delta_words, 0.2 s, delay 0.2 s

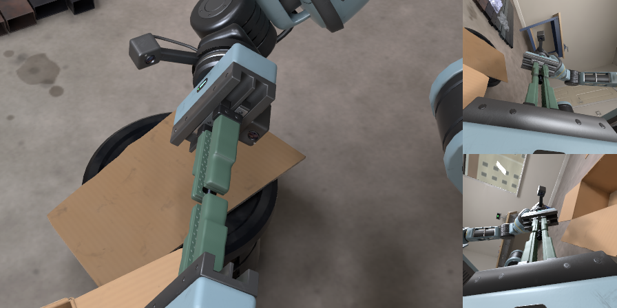R -13 522 409, -10 -1 -100, -53 84 5, 11. L -15 523 375, 10 0 99, 49 -87 -5, 9. Camera 889, 1 76 65, 100 -1 0

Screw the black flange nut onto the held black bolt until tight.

R right 0 tipaway 1 tipleft 13 close 11 L right 0 tipaway 0 close 9
